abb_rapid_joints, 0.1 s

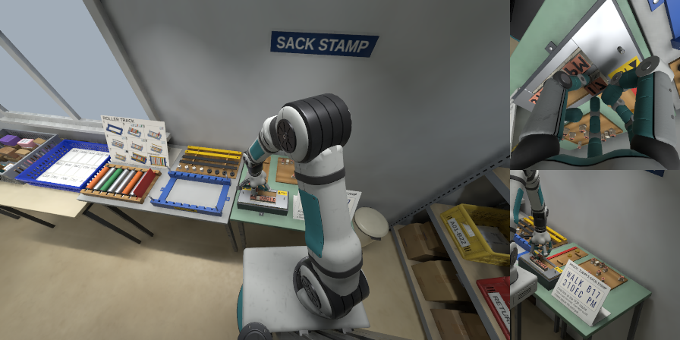R joints -22 30 118 -8 32 43, 499 158 95, 4 -6 -100, 97 -25 6, 29, tips 0 -28 149, 26 -9 109, 12 17 145, -11 15 148, -26 -8 108. Torso joints 731. Base. Camera 18 185 851, 62 -2 -78, -3 -100 0
MoveAbsJ [-21.9,29.5,117.6,-7.7,32.0,43.2], vmax, fine, tool0;
g_MoveTo 28.9;
Set_thumb [0.0,-28.1,149.2];
Set_index [25.9,-8.5,108.6];
Set_middle [11.9,16.7,145.2];
Set_ring [-11.1,15.2,147.8];
Set_little [-25.7,-7.9,108.5];
Set_torso [730.5];
Set_base [0.0,0.0,0.0];

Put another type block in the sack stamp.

MoveAbsJ [-22.0,29.4,117.8,-7.8,31.9,43.5], vmax, fine, tool0;
g_MoveTo 31.2;
Set_thumb [0.0,-31.9,150.1];
Set_index [26.0,-8.6,108.8];
Set_middle [11.6,16.5,145.1];
Set_ring [-11.4,15.3,147.8];
Set_little [-25.8,-7.9,108.4];
Set_base [-0.1,0.1,0.0];
